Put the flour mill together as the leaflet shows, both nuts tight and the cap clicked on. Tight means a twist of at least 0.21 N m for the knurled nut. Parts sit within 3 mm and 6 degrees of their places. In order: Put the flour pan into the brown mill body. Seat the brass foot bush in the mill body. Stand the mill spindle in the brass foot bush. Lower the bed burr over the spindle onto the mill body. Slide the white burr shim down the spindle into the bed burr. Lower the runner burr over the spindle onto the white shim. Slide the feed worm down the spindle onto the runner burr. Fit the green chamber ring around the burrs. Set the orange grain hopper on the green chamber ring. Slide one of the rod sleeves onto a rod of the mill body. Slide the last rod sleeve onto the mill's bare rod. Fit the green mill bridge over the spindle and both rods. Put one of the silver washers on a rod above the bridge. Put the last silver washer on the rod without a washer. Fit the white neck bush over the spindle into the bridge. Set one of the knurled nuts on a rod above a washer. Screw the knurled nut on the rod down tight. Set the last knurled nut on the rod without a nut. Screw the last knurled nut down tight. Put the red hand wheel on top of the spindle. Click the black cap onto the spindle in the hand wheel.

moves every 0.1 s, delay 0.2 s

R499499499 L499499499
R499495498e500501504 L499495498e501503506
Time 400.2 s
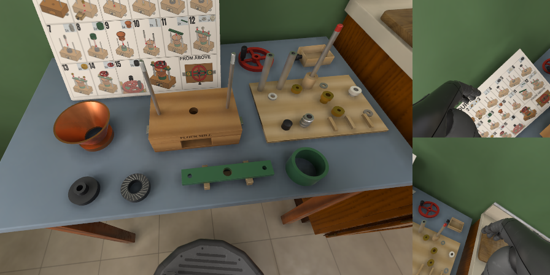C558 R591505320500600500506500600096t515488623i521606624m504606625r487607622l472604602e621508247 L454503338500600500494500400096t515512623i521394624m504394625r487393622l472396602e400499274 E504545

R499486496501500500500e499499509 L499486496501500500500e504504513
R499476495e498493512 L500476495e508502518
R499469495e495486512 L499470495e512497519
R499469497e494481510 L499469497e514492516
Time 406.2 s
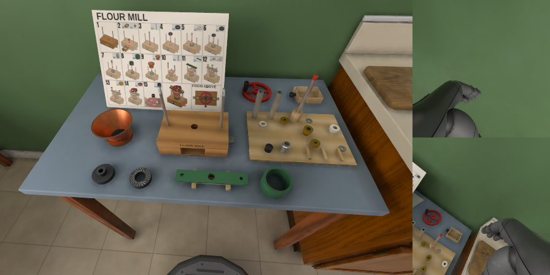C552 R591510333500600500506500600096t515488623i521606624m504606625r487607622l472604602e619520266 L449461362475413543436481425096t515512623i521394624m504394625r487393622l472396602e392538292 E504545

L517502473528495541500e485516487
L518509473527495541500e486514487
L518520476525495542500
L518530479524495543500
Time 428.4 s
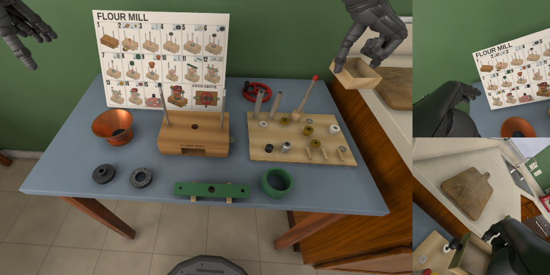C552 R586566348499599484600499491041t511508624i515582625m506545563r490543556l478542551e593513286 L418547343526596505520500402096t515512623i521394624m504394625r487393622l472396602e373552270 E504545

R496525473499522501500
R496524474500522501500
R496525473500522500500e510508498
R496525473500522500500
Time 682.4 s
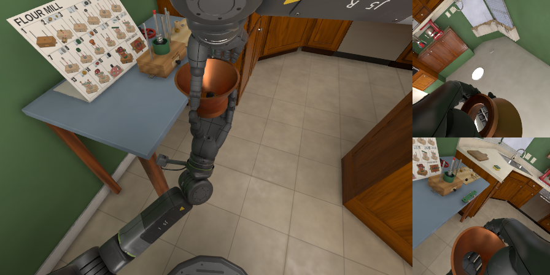C552 R499554325489599506523497597096t515485621i521613620m504608625r488607621l472604603e577514294 L499564325500400500461500408096t515511623i521396625m504395625r488395622l472397603e434629254 E504545

L501499498
hold
hold
Ri499493502r500496501
hold
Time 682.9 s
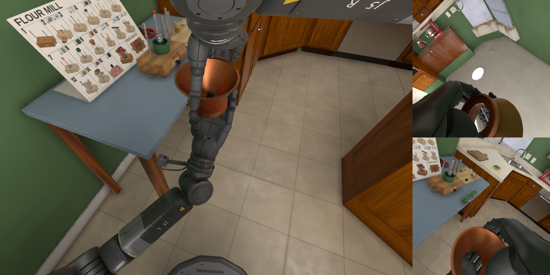C552 R499554325489599506523497597096t515484621i522612620m504607624r488606622l472604603e577514294 L499564325500400500461500408096t515511623i521396625m504395625r488395622l472397603e435629254 E504545

hold
R500492499 L500505499e494498504
R500485499 L499512499e489496507
R500478499 L494516499500499500500e486496505
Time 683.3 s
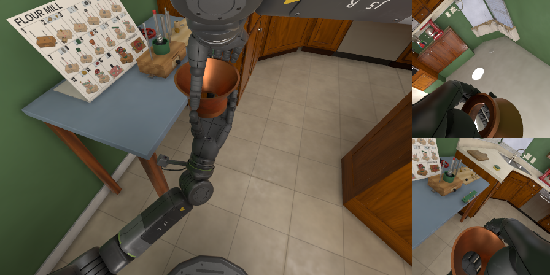C552 R499554325489599506523497597096t515484621i521612620m504607624r488606622l472604603e577514294 L499564325500400500461500408096t515511623i521396625m504395625r488395622l472397603e435629254 E504545

R500477498 L486515499500498500500e485498498
R503478497 L472510498500496500500
R507481496 L459505497500494500500
R513486496 L450501497500493500500
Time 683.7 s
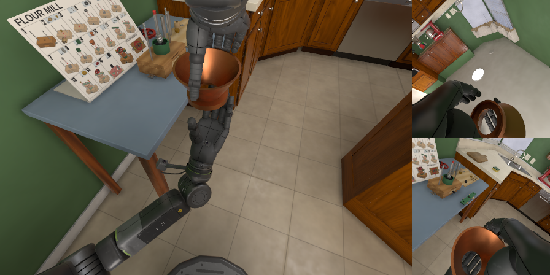C552 R499547325488599506523497597096t515484621i521612620m504607624r488606622l472604603e577511292 L496570325500400500462500408096t515511623i521396625m504395625r488395622l472397603e428628254 E504545

R518490494 L448502497500493500500
R522494493t499509502i500492503m499494502 L448501497500493500500
R524496492 L449500496501493500500
R525497491500500499500 L450497495501492499500
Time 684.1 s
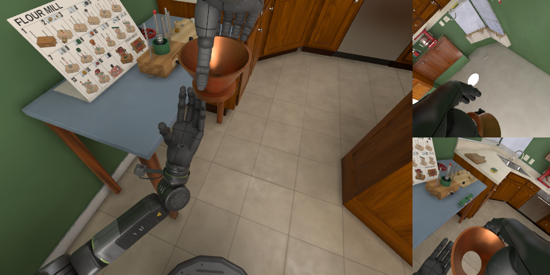C552 R504542323488599506523497597096t515484621i521612620m504607624r488606622l472604603e582510290 L478571324501400501470499405096t515511623i521396625m504395625r488395622l472397603e415626247 E504545

R525498491e524495485 L451495493500492499500
R526498491e525492481 L450491491500492499500
R526497492e525494481 L449488488500492500500
R525497491e524501485 L449484486501492500500e475487472
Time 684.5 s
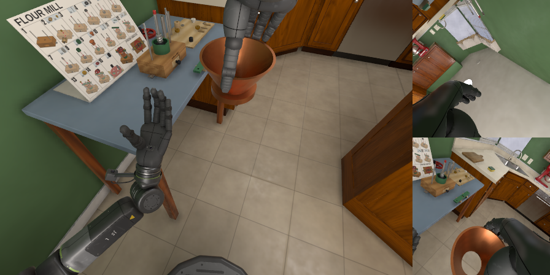C552 R513542321489599506523497597096t516484621i521612620m504607625r488606622l472604603e591509285 L459570323500400500480499402096t515511623i521396625m504395625r488395622l472397603e404621240 E504545

R525497492e523504487 L450481484501491500500e477486470
R526498492 L451478482500491499500e477483470
R526498492 L452476481500491499500
R526498492t497509502m501493501r501496501 L452475480500491499500
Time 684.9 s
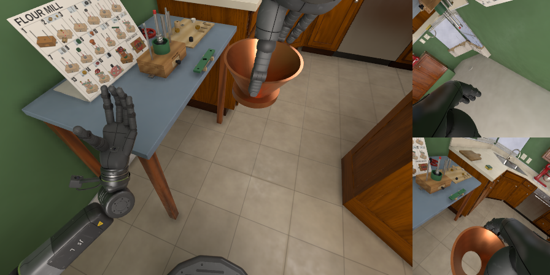C552 R521541318489599506523497597096t516484621i521612620m504607625r488606622l472604603e598510281 L442565318501400500489500401096t515511623i521396625m504395625r488395622l472397603e396617232 E504545

R524497492 L452476480501490499500
R521498493 L452476480500490499500
R517498495 L452476481500491499500
R510499497 L452476481500491500500
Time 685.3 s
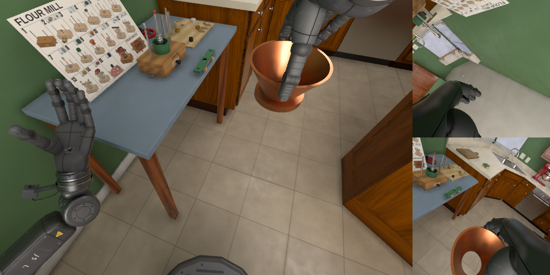C552 R532541315489599506523497597096t515484621i521612620m504607625r488606622l472604603e608513275 L422556310500400500503500400096t515511623i521396625m504395625r488395622l472397603e384605219 E504545

L453476482501491500500
L457479483501492499500
R501498500 L463482485500493499500
L473487489500495499500
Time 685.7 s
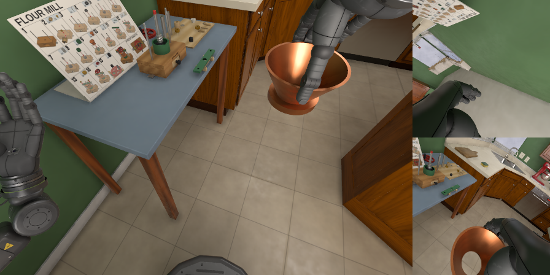C552 R535541314489599506523497597096t515484621i521612620m504607625r488606622l472604603e610514274 L404547304501400500514500401096t515511623i521396625m504395625r488395622l472397603e379594208 E504545

L482491493500496499500e500493489
L492495497
L497498499
hold
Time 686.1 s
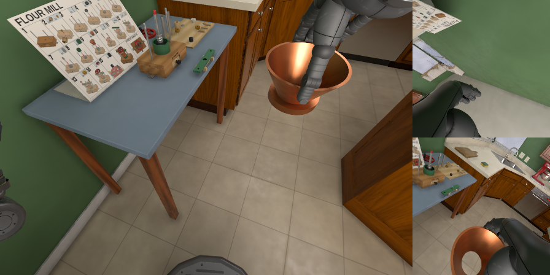C552 R535541314489599506523497597096t515484621i521612620m504607625r488606622l472604603e610514274 L395542300501400500519500402096t515511623i521396625m504395625r488395622l472397603e379592203 E504545

hold
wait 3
R501500501 L502499501
L502499502
hold
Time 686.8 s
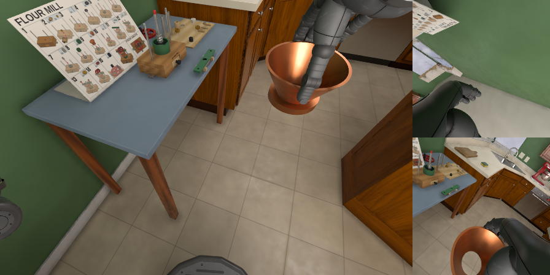C552 R535541314489599506523497597096t515484621i521612620m504607625r488606622l472604603e610514274 L394542299500400500520500402096t515511623i521396625m504395625r488395622l472397603e379591203 E504545

R501499501
hold
hold
B501499502
B505495509
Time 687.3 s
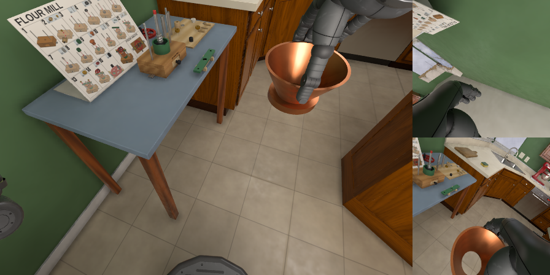C552 R535541315489599506523497597096t515484621i521612620m504607625r488606622l472604603e610514274 L394542300500400500520500402096t515511623i521396625m504395625r488395622l472397603e379591204 E504545

R502499500 B511488519
B518481531
B523476541
B529471550
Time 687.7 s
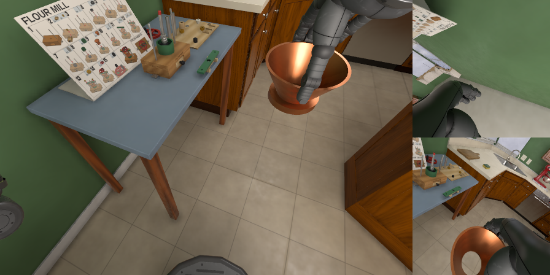C552 R536541315490599506523496597096t515484621i521612620m504607625r488606622l472604603e611514273 L395542300500400500520500402096t515511623i521396625m504395625r488395622l472397603e379591205 E504545

B534466558
B539462566
B543458573
B547455579
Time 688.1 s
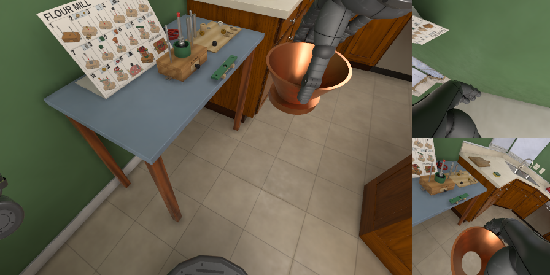C552 R535541315489599506523496597096t515484621i521612620m504607625r488606622l472604603e611515274 L394542300500400500520500402096t515511623i521396625m504395625r488395622l472397603e379591204 E504545

B549454582
B550453584
B551452585
B551451586
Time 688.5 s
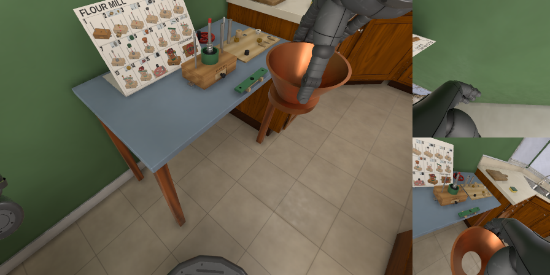C552 R535541315489599506523497597096t515484621i521612620m504607625r488606622l472604603e610514274 L394542300500400500520500402096t515511623i521396625m504395625r488395622l472397603e378591204 E504545

B550453583
B549453583
L500500501 B546456578
B543459573
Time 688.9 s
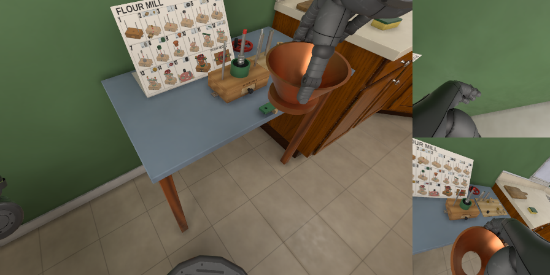C552 R535541315489599506523497597096t515484621i521612620m504607625r488606622l472604603e609514269 L394542300500400500520500402096t515511623i521396625m504395625r488395622l472397603e375591205 E504545

B538463564
B533467556
R498498499 B528472548
B523477540
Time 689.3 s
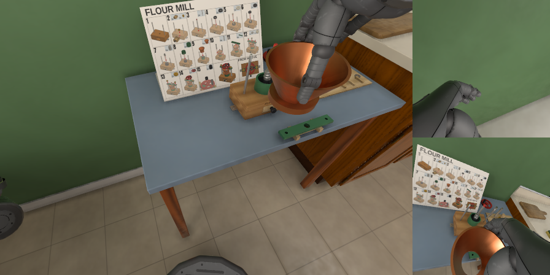C552 R535541314489599506523497597096t515484621i521612620m504607625r488606622l472604603e610514273 L394542300500400500520500402096t515511623i521396625m504395625r488395622l472397603e378591203 E504545

B517483529
B510489518
B504495508
B502494504
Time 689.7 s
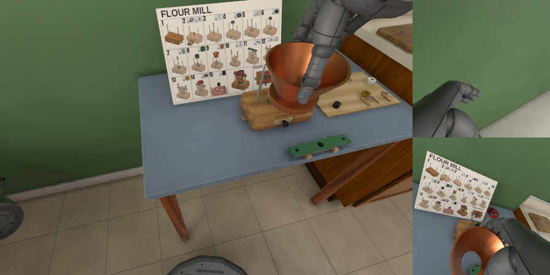C552 R535541314489599506523497597096t515484621i521612620m504607625r488606622l472604603e609514272 L394542300500400500520500402096t515511623i521396625m504395625r488395622l472397603e377591203 E504545

B503488505
B506477510
B508467513
B511458517
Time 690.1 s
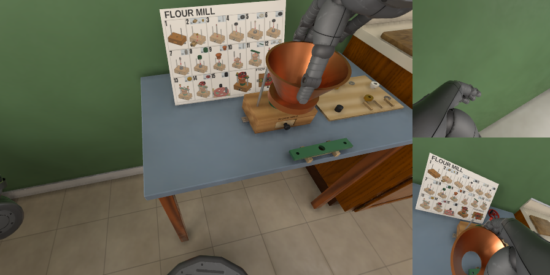C552 R535540314490599506523496597096t515484621i521612620m504607625r488606622l472604603e611514274 L394543300499400500520500402096t515511623i521396625m504395625r488395622l472397603e379591204 E504545

B514451521
B516444524
B517438526
B518434528
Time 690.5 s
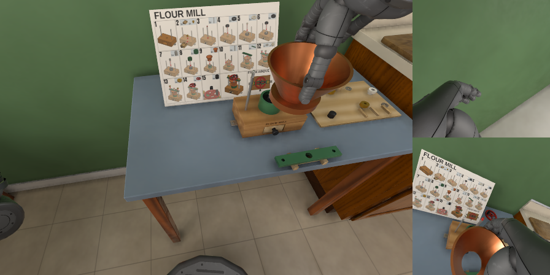C552 R536541314489599506523496597096t515484621i521612620m504607625r488606622l472604603e611515274 L395542300500400500520500402096t515511623i521396625m504395625r488395622l472397603e379591204 E504545

B520430530
B520429530
B520429530
B520430530
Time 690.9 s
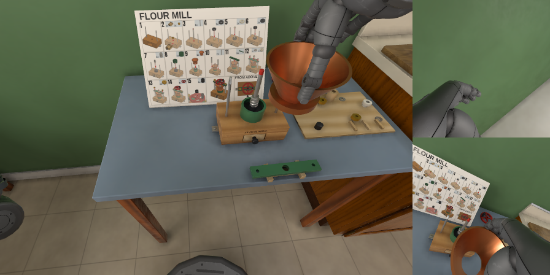C552 R535541315489599506523497597096t515484621i521612620m504607625r488606622l472604603e607515272 L394542300500400500520500402096t515511623i521396625m504395625r488395622l472397603e375591204 E504545

B519433529
B517437527
B515443524
B514450521
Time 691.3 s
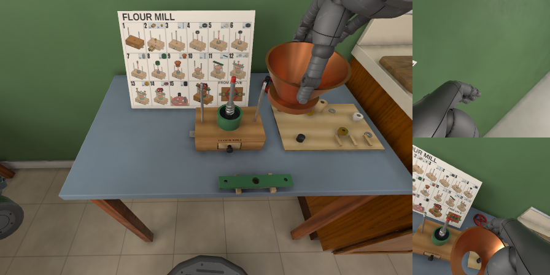C552 R535541314489599506523497597096t515484621i521612620m504607625r488606622l472604603e610514274 L394542300500400500520500402096t515511623i521396625m504395625r488395622l472397603e378591203 E504545

B512456519
B510465516
Rt498510502i499491503m499494501r501496501 B507475511
B504484506
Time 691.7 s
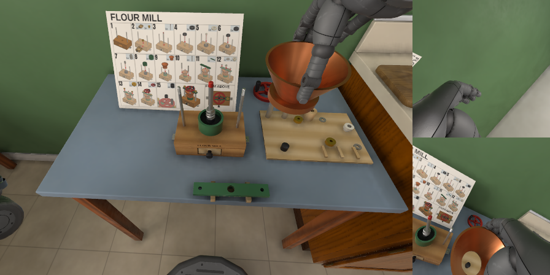C552 R535541314489599506523497597096t515484621i521612620m504607625r488606622l472604603e609514274 L394542300500400500520500402096t515511623i521396625m504395625r488395622l472397603e378591203 E504545

hold
hold
hold
hold
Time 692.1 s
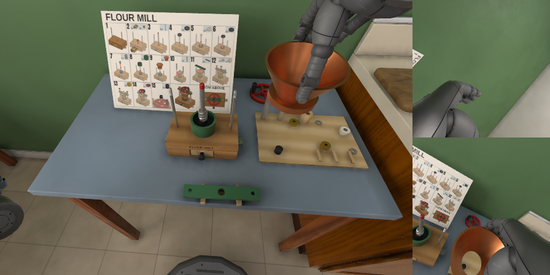C552 R535541314489599506523497597096t515484621i521612620m503607625r488606622l472604603e609514274 L394542300500400500520500402096t515511623i521396625m504395625r488395622l472397603e378591203 E504545

hold
hold
hold
hold
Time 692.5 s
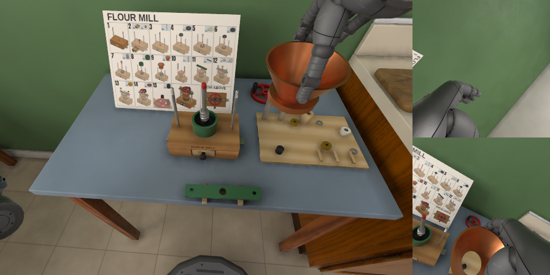C552 R535541314489599506523497597096t516484621i521612620m503607625r488606622l472604603e610514274 L394542300500400500520500402096t515511623i521396625m504395625r488395622l472397603e379591203 E504545

R500499500
R497500503
R492501507
R484502513499500500500
R478503517
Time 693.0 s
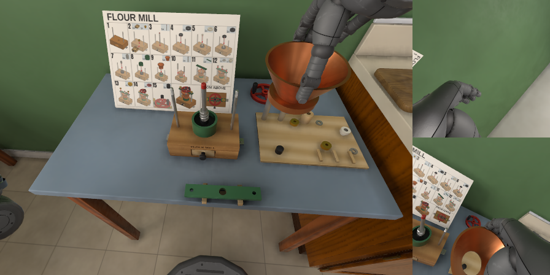C552 R534541315489599506523497597096t515484621i521612620m503607625r488606622l472604603e609514275 L394542300500400500520500402096t515511623i521396625m504395625r488395622l472397603e379591204 E504545

R473504521499501501500
R471504523499501501500
R469504523t497510502m501494501
R469504523499500501500
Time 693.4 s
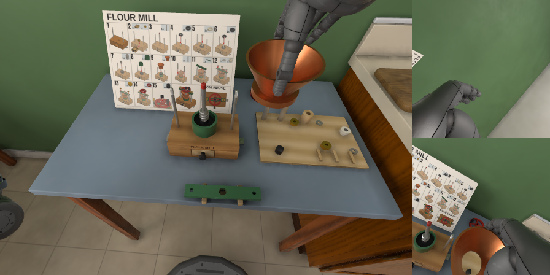C552 R527542320489599505523498597096t515484621i521612620m503607625r488606622l472604603e603513280 L394542300500400500520500402096t515511623i521396625m504395625r488395622l472397603e379591203 E504545

R470505523499500501500
R471504523499500501500
R470504523499500501500
R470504523
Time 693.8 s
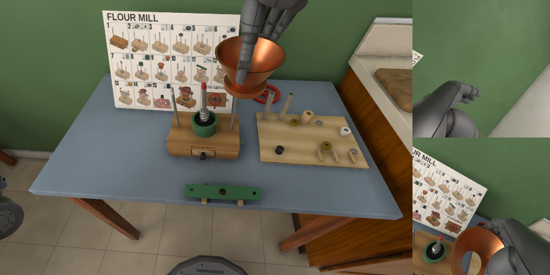C552 R514545330488599503524500597096t515484621i521612620m504607625r488606622l472604603e589513289 L394542300500400500520500402096t515511623i521396625m504395625r488395622l472397603e379591203 E504545

R471505523499501501500
R473504521
R479506516
R485508511500500501500
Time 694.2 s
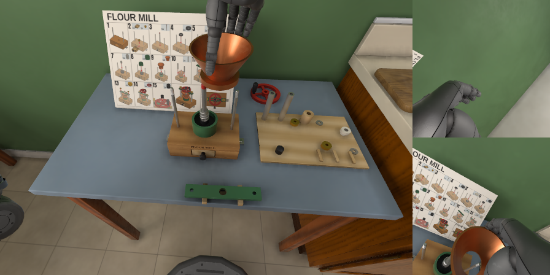C552 R502547339488599501524502597096t515484621i521612620m504607625r488606622l472604603e577514294 L394542300500400500520500402096t515511623i521396625m504395625r488395622l472397603e379591203 E504545

R493510505
R498508502
R501505499
hold
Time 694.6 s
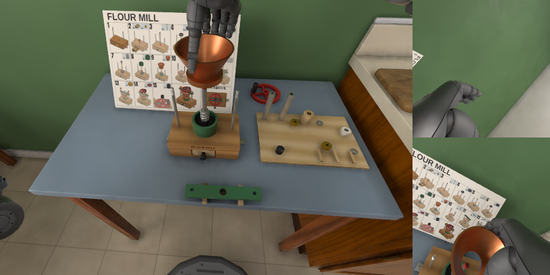C552 R497550343487599500524503597096t515484621i521612620m504607625r488606622l472604603e573515296 L394542300500400500520500402096t515511623i521396625m504395625r488395622l472397603e379591203 E504545

hold
hold
hold
hold
hold
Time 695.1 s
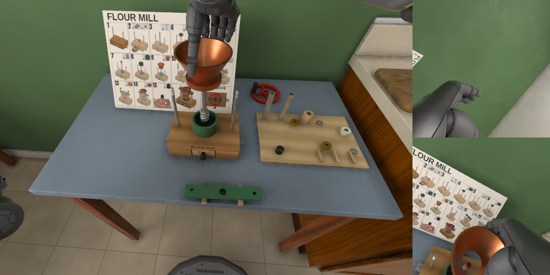C552 R497551343487599501524503597096t515484621i521612620m504607625r488606622l472604603e573516296 L394542300500400500520500402096t515511623i521396625m504395625r488395622l472397603e379591203 E504545

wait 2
R502504498
R502512498
R502523498
R502530499
R502533499
R501533499e502511504
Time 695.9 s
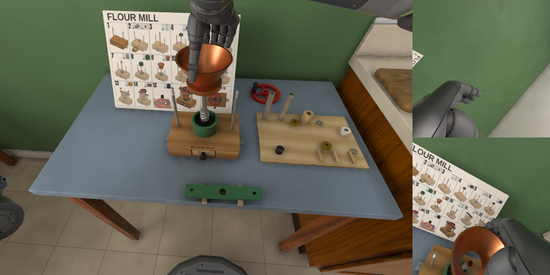C552 R497557342487599501524503597096t515484621i521612620m504607625r488606622l472604603e575519298 L394542300500400500520500402096t515511623i521396625m504395625r488395622l472397603e379591203 E504545

R501534499e501513505
R501533500e499513505
R501528499
R502523500
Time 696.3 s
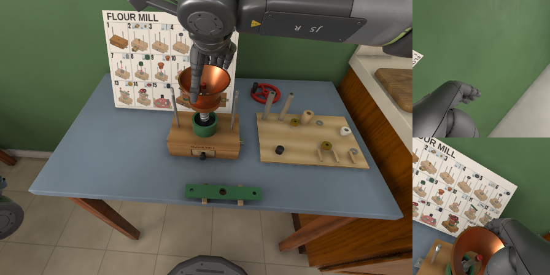C552 R497571342487599501524503597096t515484621i521612620m504607625r488606622l472604603e575524299 L394542300500400500520500402096t515511623i521396625m504395625r488395622l472397603e379591203 E504545

R501516499500500500500
R501512499
R501506499
R501502499
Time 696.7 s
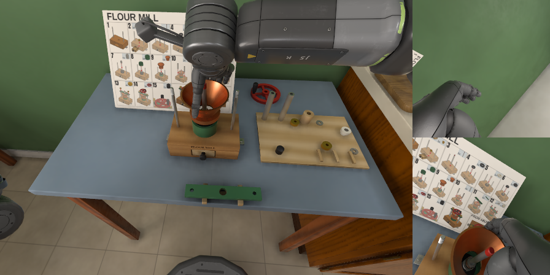C552 R497579342487599501524503597096t515484621i521612620m504607625r488606622l472604603e576528300 L394542300500400500520500402096t515511623i521396625m504395625r488395622l472397603e379591203 E504545

hold
hold
Ri501491504
R501499500
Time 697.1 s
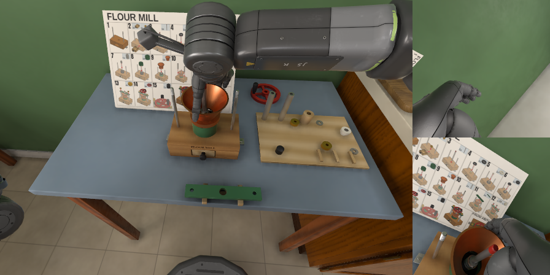C552 R497581342487599501524503597096t515484621i521612620m504607625r488606622l472604603e576528300 L394542300500400500520500402096t515511623i521396625m504395625r488395622l472397603e379591203 E504545

R500501500
R500503500
R500503499
R501503499
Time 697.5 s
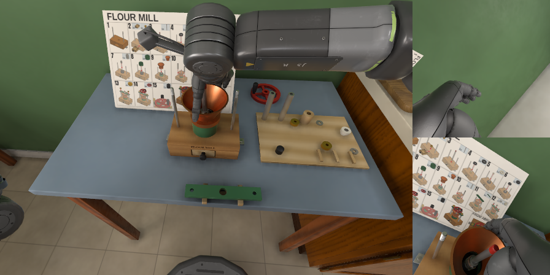C552 R497581342487599500524503597096t515484621i522613621m504607625r488606622l472604603e576528301 L394542300500400500520500402096t515511623i521396625m504395625r488395622l472397603e379591203 E504545

R501503499
R501503499
R501503500
R501503499
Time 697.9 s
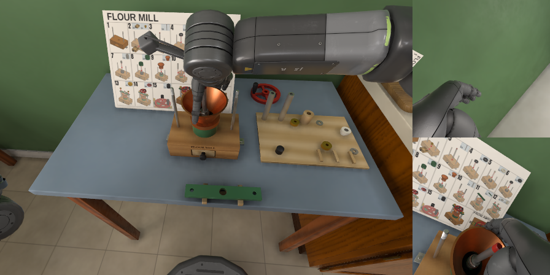C552 R497583342487599501524503597096t515484621i522613621m504607625r488606622l472604603e575529301 L394542300500400500520500402096t515511623i521396625m504395625r488395622l472397603e379591203 E504545

hold
R501499499
hold
hold
